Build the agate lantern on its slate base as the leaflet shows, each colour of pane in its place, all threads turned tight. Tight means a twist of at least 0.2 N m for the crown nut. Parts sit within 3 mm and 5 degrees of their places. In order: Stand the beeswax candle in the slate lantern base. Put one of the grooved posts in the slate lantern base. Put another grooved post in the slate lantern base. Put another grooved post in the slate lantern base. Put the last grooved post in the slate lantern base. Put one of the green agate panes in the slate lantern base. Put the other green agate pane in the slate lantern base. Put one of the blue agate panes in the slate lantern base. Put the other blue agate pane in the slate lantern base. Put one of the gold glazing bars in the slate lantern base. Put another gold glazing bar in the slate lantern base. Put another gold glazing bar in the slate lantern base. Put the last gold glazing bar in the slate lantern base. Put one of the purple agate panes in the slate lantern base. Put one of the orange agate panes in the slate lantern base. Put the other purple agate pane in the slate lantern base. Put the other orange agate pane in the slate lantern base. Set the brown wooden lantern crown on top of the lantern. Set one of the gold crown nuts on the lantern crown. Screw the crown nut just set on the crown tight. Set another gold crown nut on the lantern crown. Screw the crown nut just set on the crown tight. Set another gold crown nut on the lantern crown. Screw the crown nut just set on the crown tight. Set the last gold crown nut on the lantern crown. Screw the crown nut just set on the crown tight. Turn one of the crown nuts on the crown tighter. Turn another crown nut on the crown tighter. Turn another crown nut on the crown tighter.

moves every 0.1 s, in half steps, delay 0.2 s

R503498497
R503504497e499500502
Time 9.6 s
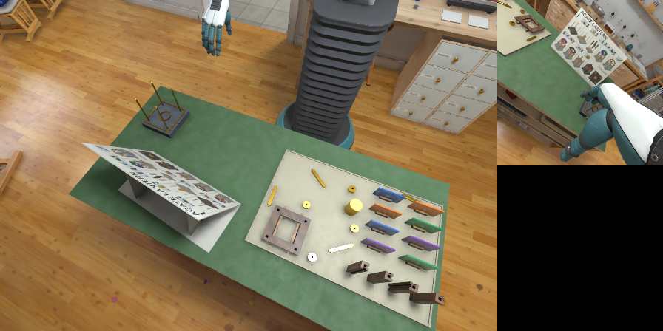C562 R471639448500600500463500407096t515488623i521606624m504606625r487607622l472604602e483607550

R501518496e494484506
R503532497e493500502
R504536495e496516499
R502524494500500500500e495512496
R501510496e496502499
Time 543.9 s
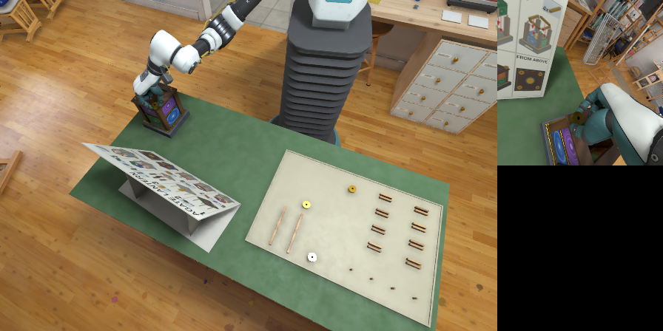C562 R409664399498600501405499469008t515530624i516562625m506544571r490540563l479539557e467647474

Rm500500497r500500497l500500498
hold
Rm500500497r500501497l500501498
hold
hold
Rm500501498r500501499l500501499
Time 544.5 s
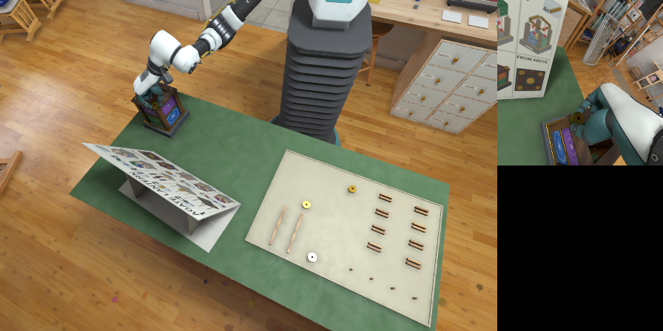C562 R409664399498600501405499469008t515530624i516562625m507544565r490540558l479540553e467647474

hold
hold
Rr499501499l500501499
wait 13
R502496501500502500500
R502496501500504500500
R502496501500506500500
R502496501500508500500
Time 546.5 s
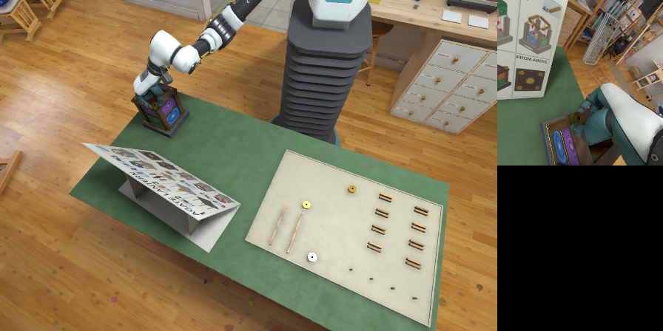C562 R409664399499600501405499470008t514530624i516562625m507545563r490542556l478542551e467647474

R501496502500508500500
R501496502500508500500
R501496502500508500500
R503496503499508502500
R503496503499508502500
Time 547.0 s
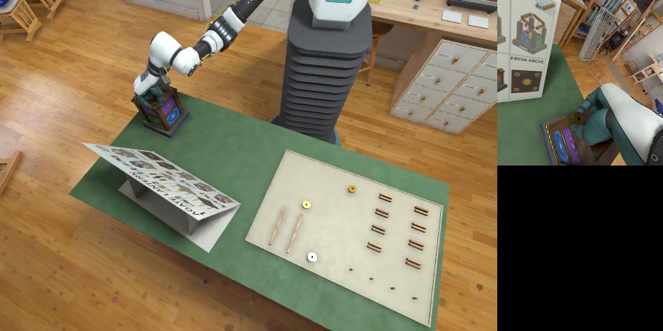C562 R409664399499600501403499476008t513530624i516562625m507545563r490542556l478542551e468647471

R501496502500508500500
hold
R501496502500504500500
Rt509539480i507464480r500501500
R503496503500504500500
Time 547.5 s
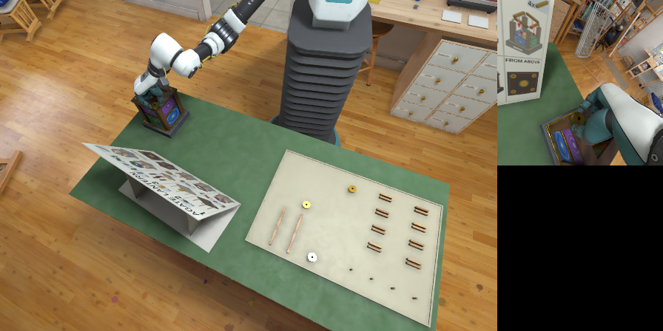C562 R409664399499600501402499482008t512530624i516562625m507545563r490542556l478542551e469648469

hold
hold
R501496502500504500500
hold
Rt511539481i507464481
